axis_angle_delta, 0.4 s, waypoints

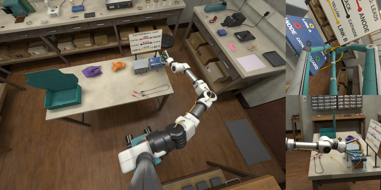R 793 -536 959, 94 1 -35, 18 -87 47, 16, tips 0 -15 199, 12 7 167, -13 8 200. Base. Camera 84 -34 1820, 37 -15 -92, -38 -93 0

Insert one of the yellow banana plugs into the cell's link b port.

position: 0.2 0.0 0.5; thumb: 0.0 0.0 0.0; index: 0.0 0.0 0.0; middle: 0.0 0.0 0.0
base: 0.0 0.0 0.0
